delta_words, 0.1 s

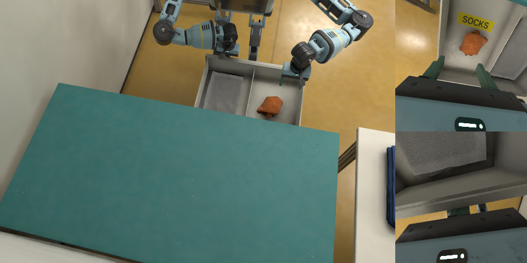R 97 1364 1044, -2 100 1, -98 -2 22, 0. L 363 1206 783, -1 100 -2, -98 -1 22, 75. Base. Camera 2106, -4 91 42, 100 4 0

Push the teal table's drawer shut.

R left 9 down 4 near 39 tipnear 4 tipleft 1 L near 1 B500500500
